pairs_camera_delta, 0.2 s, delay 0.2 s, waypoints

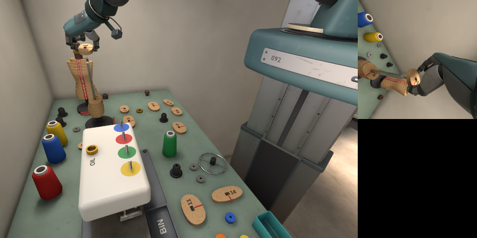R -315 -239 608, -25 30 92, -95 11 -29, 26, tips 15 18 124, 15 74 125, 6 45 65. Base. Camera 478, 7 -84 -54

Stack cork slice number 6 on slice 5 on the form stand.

position x=-2 y=+7 z=+3 rotation rx=+0.2 ry=+0.0 rz=+0.7 grip=-15 thumb thumb_x=+0 thumb_y=+6 thumb_z=-1 index index_x=+1 index_y=-6 index_z=-1 middle middle_x=+0 middle_y=+0 middle_z=+0 | base forward=+0 left=+0 turn_left=+0.0
